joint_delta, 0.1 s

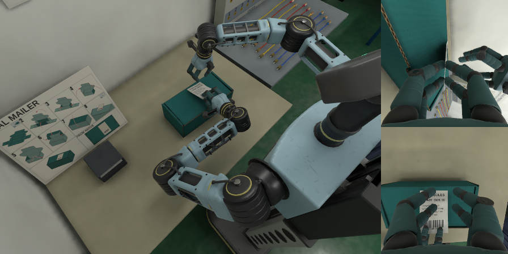R joints 94 17 -93 74 -93 84 -33, 568 -52 973, 16 0 -99, 0 -100 0, 30, tips 19 -23 131, 19 23 131, -19 23 131, -19 -23 131. L joints 50 23 -85 123 -12 -89 -101, 472 -20 949, 89 -16 -42, 41 -8 91, 0, tips 19 7 130, 19 -5 131, -19 -6 131, -19 6 131. Torso joints 691. Base. Camera 74 395 1722, 37 -30 -88, -64 -77 -1

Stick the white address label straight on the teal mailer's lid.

R479452490463486479514501t500500500i500500499m500500500r500500499 L500496509498527496492500t500494497i500510496m500512495r500486492 B500500500
